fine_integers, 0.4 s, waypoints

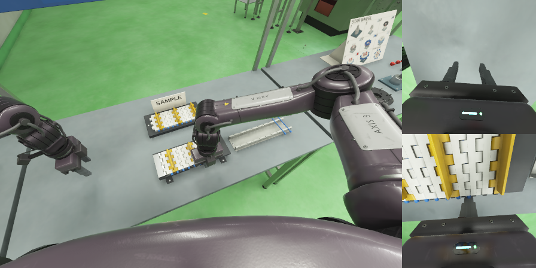R 389 -51 54, -2 -1 -100, 29 -96 1, 0. L 393 397 112, 0 0 -100, 95 32 0, 50. Base. Camera 122 -5 666, 56 -5 -82, -8 -100 0
38877,-5115,5436,30974,4672,-341,0,39289,39676,11250,-18271,-25543,-69,4978,0,0,0

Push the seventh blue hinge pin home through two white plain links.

38704,-5346,5747,31010,4653,48,1900,39495,39728,11111,-18268,-25527,-61,4978,53,17,11
